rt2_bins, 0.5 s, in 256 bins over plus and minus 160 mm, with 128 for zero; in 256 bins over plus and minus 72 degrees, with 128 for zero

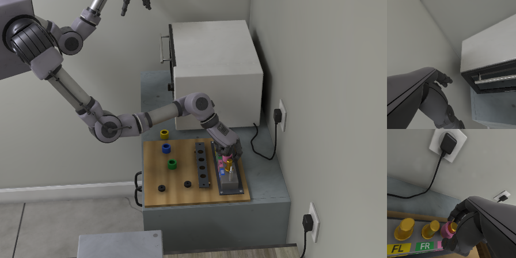R 550 -525 70, 0 0 -100, 50 -86 0, 36, tips 15 22 124, 23 73 125, 5 73 125, -12 42 57, -27 39 52. L 616 192 328, 0 0 -100, -100 0 0, 96, tips 15 12 123, 26 -105 124, 5 -106 125, -16 -106 122, -40 -102 103. Base. Camera -442 -1766 1354, 45 66 -59, 82 -57 0

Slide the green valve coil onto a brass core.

0 117 138 164 128 128 128 141 128 125 128 128 130 128 128 130 128 128 127 134 128 127 132 128 128 128 128 128 128 0 128 128 128 128 128 128 128 128 128 128 128 128 128 128 128 128 128 128
